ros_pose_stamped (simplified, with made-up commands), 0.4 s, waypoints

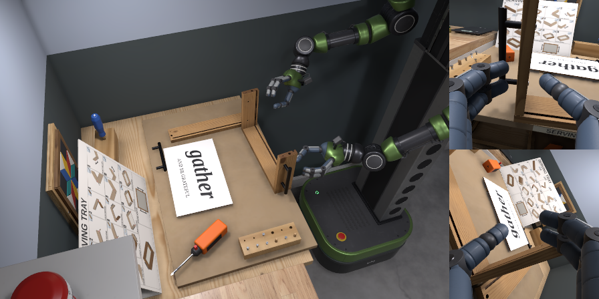R 463 -114 1033, 84 54 -8, 30 -32 90, 34, tips 0 -26 145, 12 25 146, -12 25 147. L 463 146 973, 99 13 0, 13 -99 0, 33, tips 0 26 145, 12 -25 146, -12 -25 147. Base. Camera 897 790 1951, -17 -62 -77, -96 29 -3
right_pose: {position: {x: 0.4629, y: -0.1145, z: 1.0328}, orientation: {x: 0.484, y: 0.554, z: 0.651, w: 0.184}}
right_gripper: {position: 0.0340}
right_thumb: {thumb_x: 0.0000, thumb_y: -0.0262, thumb_z: 0.1452}
right_index: {index_x: 0.0115, index_y: 0.0247, index_z: 0.1464}
right_middle: {middle_x: -0.0115, middle_y: 0.0250, middle_z: 0.1467}
left_pose: {position: {x: 0.4631, y: 0.1459, z: 0.9733}, orientation: {x: -0.707, y: -0.046, z: -0.704, w: 0.044}}
left_gripper: {position: 0.0333}
left_thumb: {thumb_x: 0.0000, thumb_y: 0.0256, thumb_z: 0.1453}
left_index: {index_x: 0.0115, index_y: -0.0248, index_z: 0.1465}
left_middle: {middle_x: -0.0115, middle_y: -0.0248, middle_z: 0.1465}
base: {forward: 0.0000, left: 0.0000, turn_left: 0.000}

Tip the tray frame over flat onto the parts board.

right_pose: {position: {x: 0.4628, y: -0.1230, z: 1.0052}, orientation: {x: 0.609, y: 0.353, z: 0.696, w: 0.140}}
right_gripper: {position: 0.0341}
right_thumb: {thumb_x: 0.0000, thumb_y: -0.0262, thumb_z: 0.1451}
right_index: {index_x: 0.0115, index_y: 0.0239, index_z: 0.1462}
right_middle: {middle_x: -0.0115, middle_y: 0.0243, middle_z: 0.1466}
left_pose: {position: {x: 0.4633, y: 0.1458, z: 0.9732}, orientation: {x: -0.707, y: -0.046, z: -0.704, w: 0.044}}
left_thumb: {thumb_x: 0.0000, thumb_y: 0.0258, thumb_z: 0.1453}
left_index: {index_x: 0.0115, index_y: -0.0250, index_z: 0.1461}
left_middle: {middle_x: -0.0115, middle_y: -0.0250, middle_z: 0.1462}
base: {forward: 0.0001, left: 0.0000, turn_left: 0.000}
